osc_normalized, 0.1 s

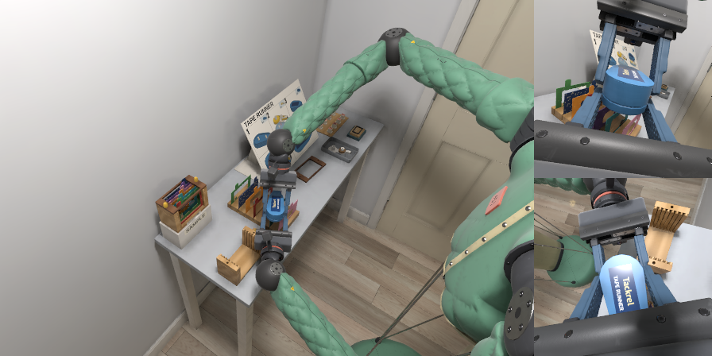R 647 -56 200, -22 49 -85, 91 42 1, 56. L 645 -52 169, 41 -91 4, -91 -41 0, 56. Camera 373 588 1048, 30 -63 -71, -88 -47 4

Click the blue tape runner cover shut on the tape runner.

[0.000, 0.000, -0.021, 0.002, 0.009, 0.000, 0.15, 0.000, 0.000, 0.000, 0.000, 0.000, 0.000, 0.16]
